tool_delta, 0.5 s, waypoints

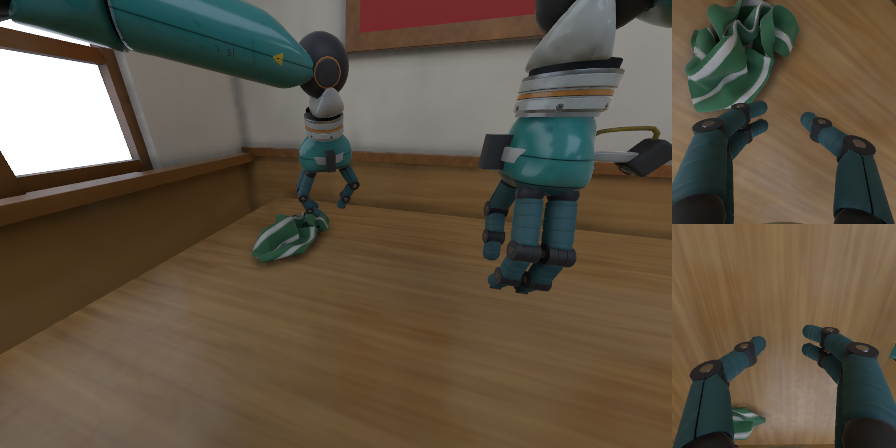R 185 145 211, 0 100 0, -27 0 -96, 40, tips 0 -29 146, 12 28 147, -12 28 147. L -16 158 436, 1 94 35, 97 -10 23, 36, tips 0 27 146, 12 -26 147, -12 -26 147. Base. Head 18 25. Camera 1079, 0 42 91, 100 0 0

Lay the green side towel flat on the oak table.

R500500500500500500501t500500500i500500500m500500500 L585511550486519560501t500500500i500500500m500500500 B500500500
